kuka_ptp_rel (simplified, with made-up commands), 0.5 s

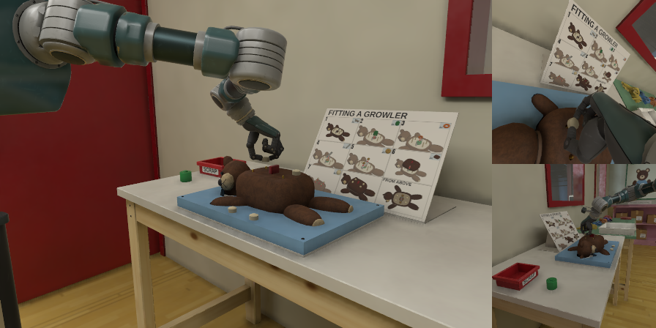R joints 69 63 -86 109 39 -87 102, 528 -319 98, -1 -1 -100, 63 -78 0, 6, tips 19 32 106, 18 63 109, 6 43 64, -10 41 57, -21 41 52. Torso joints 752. Base. Camera -402 -799 308, 84 50 -20, 50 -86 -2

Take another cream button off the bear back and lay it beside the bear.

PTP_REL {A1 0.12, A2 0.34, A3 0.16, A4 0.59, A5 0.16, A6 -0.34, A7 -0.01}
GRIP(0.0)
SET_thumb({thumb_x -0.4, thumb_y -1.1, thumb_z 0.9})
SET_index({index_x -0.1, index_y 1.0, index_z 0.7})
SET_middle({middle_x 0.0, middle_y 1.0, middle_z -0.5})
SET_ring({ring_x -0.9, ring_y 0.8, ring_z -0.7})
SET_little({little_x -0.3, little_y 0.8, little_z -0.9})
